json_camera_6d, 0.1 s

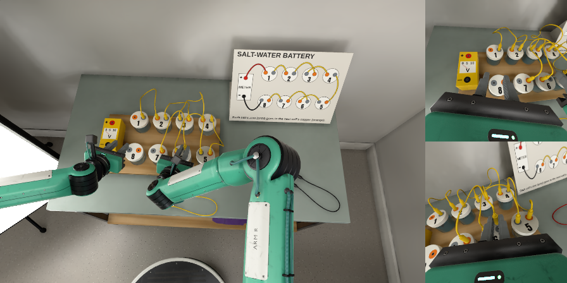R -99 27 991, 24 -61 75, 96 26 -9, 11. L -313 14 955, 19 -43 88, 96 25 -9, 31. Base. Camera 1062, 1 -38 -93
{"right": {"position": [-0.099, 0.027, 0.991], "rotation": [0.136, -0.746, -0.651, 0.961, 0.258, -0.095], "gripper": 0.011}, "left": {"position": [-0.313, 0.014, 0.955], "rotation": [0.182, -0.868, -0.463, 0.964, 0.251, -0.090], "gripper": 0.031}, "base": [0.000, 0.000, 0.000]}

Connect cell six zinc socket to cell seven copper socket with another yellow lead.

{"right": {"position": [-0.099, 0.030, 0.994], "rotation": [0.136, -0.746, -0.651, 0.961, 0.258, -0.095], "gripper": 0.000}, "left": {"position": [-0.313, 0.014, 0.955], "rotation": [0.182, -0.868, -0.463, 0.964, 0.251, -0.091], "gripper": 0.031}, "base": [0.000, 0.000, 0.000]}
